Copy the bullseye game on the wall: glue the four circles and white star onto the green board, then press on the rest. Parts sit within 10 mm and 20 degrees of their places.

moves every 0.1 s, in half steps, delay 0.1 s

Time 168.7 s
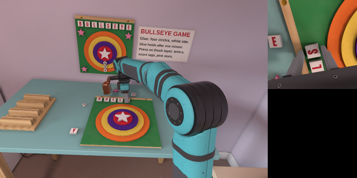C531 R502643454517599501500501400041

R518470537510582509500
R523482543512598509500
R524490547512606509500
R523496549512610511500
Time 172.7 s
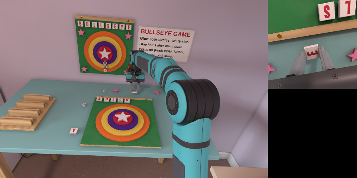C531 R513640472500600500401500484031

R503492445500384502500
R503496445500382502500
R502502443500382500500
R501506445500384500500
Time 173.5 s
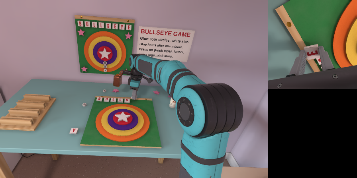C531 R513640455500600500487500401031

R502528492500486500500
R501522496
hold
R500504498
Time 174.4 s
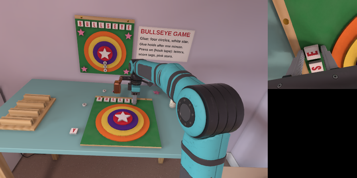C531 R513646454500600500502500400041

hold
R500490498
R501476496
R487462485500500500511
R465454465
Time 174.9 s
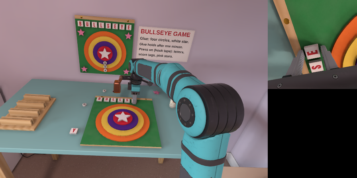C531 R513645454500600500502500400041

R435456439
R406466411
R384476394
R375484381
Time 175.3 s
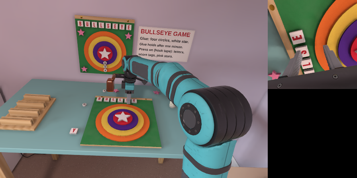C531 R502639444500600500502500400052

R371492378500502502500
R369496378
R369500378
R369502378
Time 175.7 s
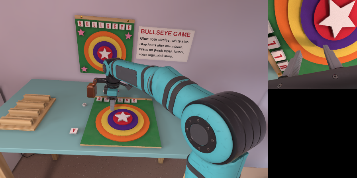C531 R480637424500600500501500400052

R369506378
R369506378
R373510381500502502500
R379516386
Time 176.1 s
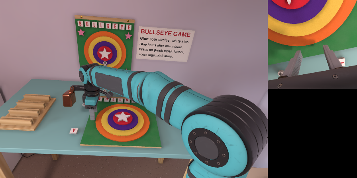C531 R459639405500600500501500400052

R397522405
R426524431
R457520459
R480512479
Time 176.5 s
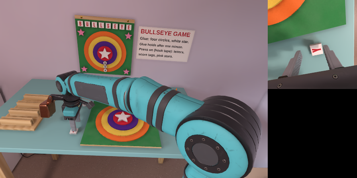C531 R443642390500600500500500400052

hold
hold
hold
R502510499
R502520499
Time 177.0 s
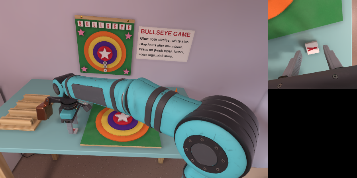C531 R441644388500600500500500400052

R502530499
R500528498
R500520498
hold
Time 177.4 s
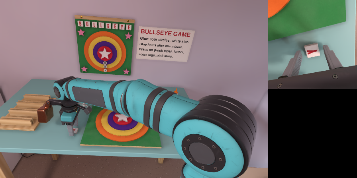C531 R441648388500600500500500400052

hold
hold
R502496499500500500460
R502496499500500500460
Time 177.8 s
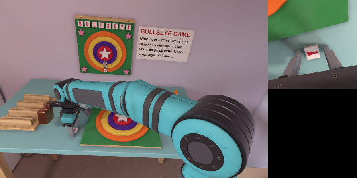C531 R441649388500600500500500400052

R502496499500500500460
R500498498500500500490
R500498498500500500490
R500498498500500500490
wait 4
R500482498
R504464501
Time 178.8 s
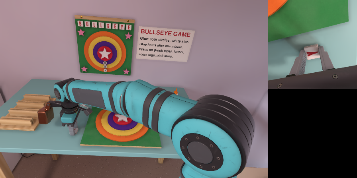C531 R441649388500600500500500400031

R520436511
R543420527
R578420550
R606432571
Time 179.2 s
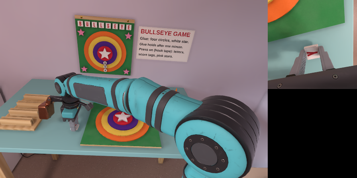C531 R444642390500600500500500400031

R630450583
R641462588
R648470585
R651474582502498499500
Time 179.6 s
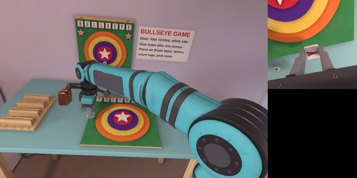C531 R462632403499600499500499400031

R650480586
R645488591
R638494603
R631498612
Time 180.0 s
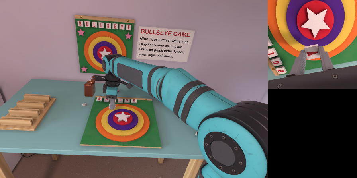C531 R486629417499600500501500400031

R625504619500498498500
R621510622
R615526620
R607544612
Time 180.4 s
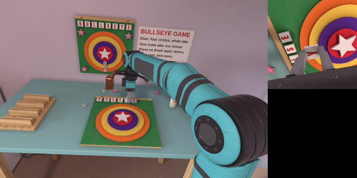C531 R507629436499600499502499400031

R584564588
R558574559
R530568530
R514554512
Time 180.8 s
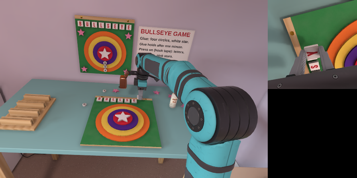C531 R522638452499600499502499400031

R503534503
R500522498
R500512498
hold
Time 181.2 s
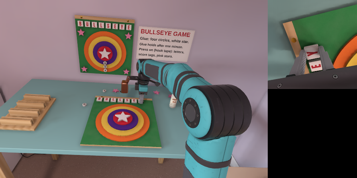C531 R523646454500600500502500400031

hold
R500502498500500500510
hold
hold
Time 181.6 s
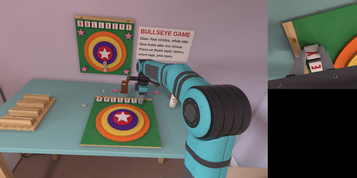C531 R523646454500600500502500400040

hold
R500496498
R502484499
R505470495500498500511
R523458481500492500500
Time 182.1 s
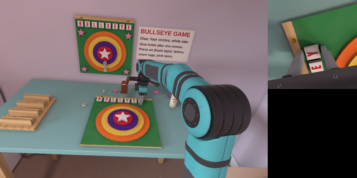C531 R523646454500600500502500400041

R547454460500482500500
R582460433500472500500
R608468411500462500500
R628480397500456500500
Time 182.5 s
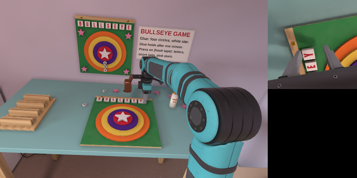C531 R529640449500600500510500401052

R634488390500452500500
R636494389500450500500
R636498389500450500500
R636502389500452498500
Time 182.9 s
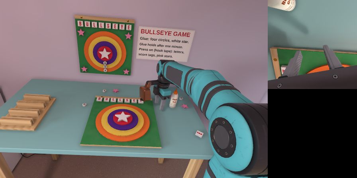C531 R550637432499600500536500407052

R636504387499452498500
R636506387499452498500
R636508389499452498500
R628514395500454498500
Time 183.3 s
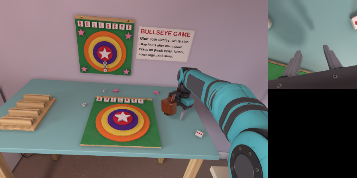C531 R573638414499600500560501420052

R618518405500458498500
R590522427499468498500
R561524451499480498500
R531518475499490498500
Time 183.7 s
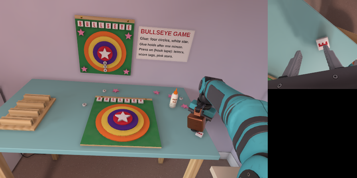C531 R592641399499600501578501437052

hold
hold
hold
hold
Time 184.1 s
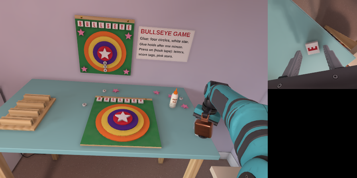C531 R596644396500600500581500441052

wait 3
R498500500
hold
hold
R500510498
R500520498
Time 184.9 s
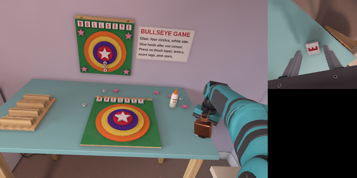C531 R596644396500600500581500441052

R500528498
R500528498
R500520498
hold
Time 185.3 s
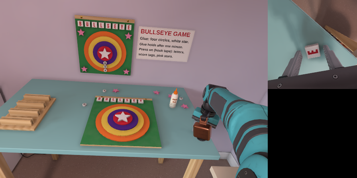C531 R596648396500600500581500441052

hold
R499498498
R499498498500500500460
R499498498500500500460
R500498498500500500460
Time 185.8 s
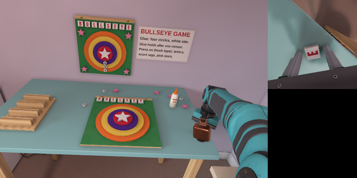C531 R596649396500600500581500441048

R500498498500500500469
hold
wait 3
R498482500
R495468503
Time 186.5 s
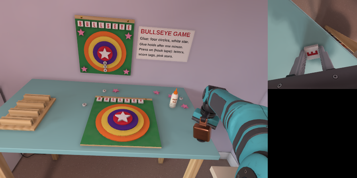C531 R596649396500600500581500441031

R479452518500508500500
R458448537500518500500
R426454568500530500500
R402462591500540500500
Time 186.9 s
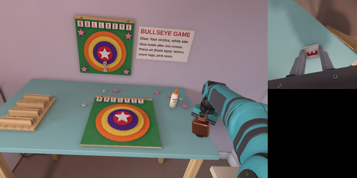C531 R594643398500600500578500438031

R383474608502548500500
R376484614501552502500
R373492615501552502500
R373496617501552502500
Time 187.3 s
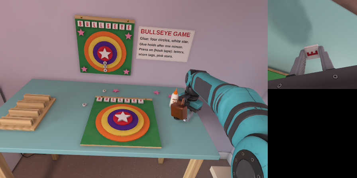C531 R577638414501600500560499420031

R373500617502552500500
R373502617502552500500
R373506615502552500500
R378512612501550502500
